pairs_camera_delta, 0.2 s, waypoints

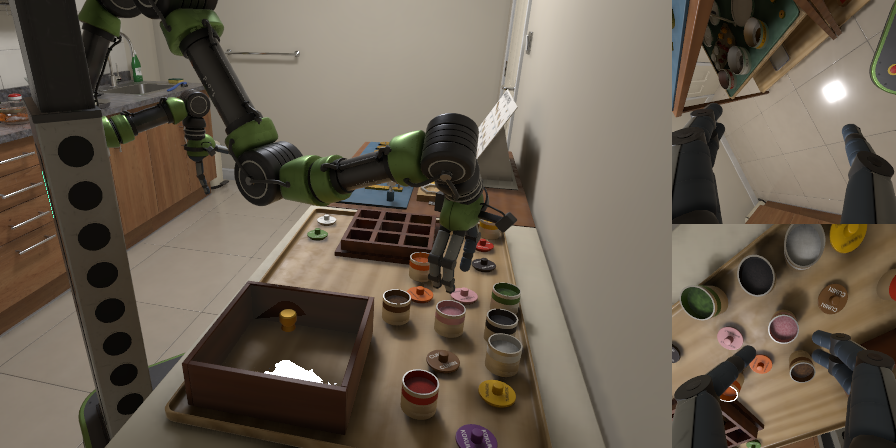R 199 81 791, -1 92 40, -63 31 -72, 62, tips 0 -40 145, 12 39 147, -12 39 147. L -354 -158 1497, 46 63 62, -69 70 -20, 126, tips 0 75 145, 12 -74 147, -12 -74 147. Base. Camera 510, 1 -92 -40

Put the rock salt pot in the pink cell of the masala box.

R: position x=+0 y=+21 z=+10 rotation rx=+0.0 ry=+0.0 rz=-0.1 grip=+1 thumb thumb_x=+0 thumb_y=+0 thumb_z=+0 index index_x=+0 index_y=+0 index_z=+0 middle middle_x=+0 middle_y=+0 middle_z=+0 | L: position x=+0 y=+0 z=+0 | base forward=+0 left=+0 turn_left=+0.0
